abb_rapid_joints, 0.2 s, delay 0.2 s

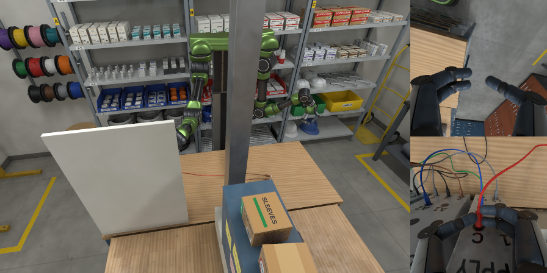R joints 17 59 54 -40 -90 -121, 739 -501 266, 4 -8 -100, -11 99 -9, 4, tips 0 -10 127, 12 10 130, -12 11 131. L joints 50 -4 137 -22 -96 -135, 302 521 153, 22 4 -97, -17 98 0, 22, tips 0 20 130, 12 -19 131, -12 -19 130. Torso joints 679. Base. Camera 1509 -367 1113, -78 8 -63, 13 99 -3
T_ROB_R: MoveAbsJ [16.6,59.2,53.9,-40.0,-90.3,-121.3], vmax, fine, tool0;
T_ROB_R: g_MoveTo 4.0;
T_ROB_R: Set_thumb [0.0,-10.5,127.4];
T_ROB_R: Set_index [11.5,10.4,130.0];
T_ROB_R: Set_middle [-11.5,10.8,131.3];
T_ROB_L: MoveAbsJ [50.2,-4.0,136.9,-22.5,-96.2,-135.3], vmax, fine, tool0;
T_ROB_L: g_MoveTo 21.6;
T_ROB_L: Set_thumb [0.0,19.7,129.6];
T_ROB_L: Set_index [11.5,-18.8,130.8];
T_ROB_L: Set_middle [-11.5,-19.1,130.3];
Set_torso [679.2];
Set_base [0.0,0.0,0.0];

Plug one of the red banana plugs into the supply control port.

T_ROB_R: MoveAbsJ [16.2,61.5,49.3,-40.1,-88.4,-119.4], vmax, fine, tool0;
T_ROB_R: g_MoveTo 0.0;
T_ROB_R: Set_thumb [0.0,-0.2,121.5];
T_ROB_R: Set_index [11.5,1.3,125.0];
T_ROB_R: Set_middle [-11.5,-0.6,124.9];
T_ROB_L: MoveAbsJ [49.7,-3.8,136.6,-22.8,-96.2,-135.1], vmax, fine, tool0;
T_ROB_L: Set_thumb [0.0,19.5,129.5];
T_ROB_L: Set_index [11.5,-19.5,130.3];
T_ROB_L: Set_middle [-11.5,-19.8,130.2];
